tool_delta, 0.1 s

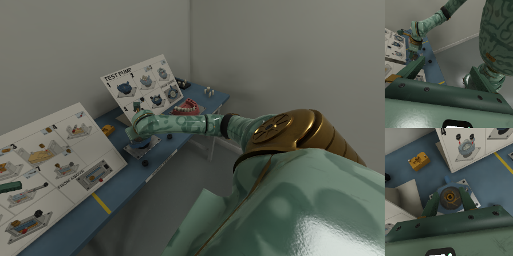R -243 460 460, -45 71 54, 76 0 65, 48. L -298 274 62, 72 46 52, 39 35 -85, 110. Base. Camera 552, 0 69 73, 100 0 0

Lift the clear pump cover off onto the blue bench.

R495500507500500500500 L500500500 B500500500
